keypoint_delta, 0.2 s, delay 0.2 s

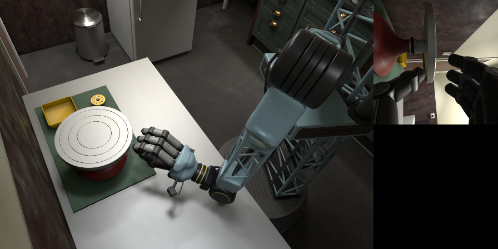R -71 752 487, -92 -20 34, 19 -98 -6, 38, tips 0 -31 175, 30 30 178, 0 30 178, -30 30 178. Camera 892, 7 79 61, 100 -8 0

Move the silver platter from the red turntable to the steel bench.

R439503541501490499501500499t500500500i500498501m500498501r500498501
